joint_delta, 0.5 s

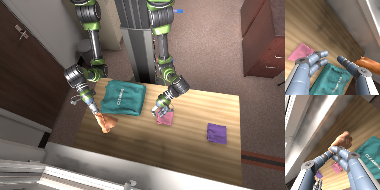R joints -9 32 118 29 -90 155, 637 -57 1204, 38 20 -91, -59 -70 -40, 0, tips 0 -6 146, 12 4 147, -12 3 148. L joints 25 9 123 63 -93 122, 550 273 1073, 42 -25 -87, 47 -76 44, 23, tips 0 20 145, 12 -19 147, -12 -19 147. Torso joints 658. Base. Camera 876 358 2022, -41 -19 -89, -21 97 -11

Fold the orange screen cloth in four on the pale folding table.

R502499502501499499500t500514493i500488495m500487494 L499498503499500501501t500500500i500500500m500500500 B500500500
